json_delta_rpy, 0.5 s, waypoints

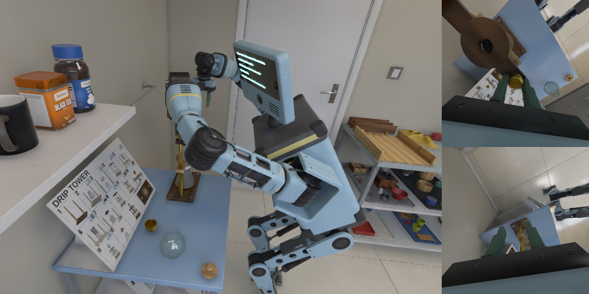R 479 -277 351, 0 -1 -100, -97 22 0, 41. L 522 45 324, 0 -1 -100, -59 81 0, 29. Base. Camera 324 891 754, 4 -88 -48, -99 -8 7

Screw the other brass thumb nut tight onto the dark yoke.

{"right": {"position": {"x": -0.7, "y": 0.1, "z": 0.2}}, "left": {"position": {"x": -1.6, "y": -0.4, "z": -0.1}, "rotation": {"roll": 0.4, "pitch": -0.3, "yaw": -62.3}, "grip": 0.20}, "base": {"forward": -0.1, "left": 0.1, "turn_left": 0.0}}
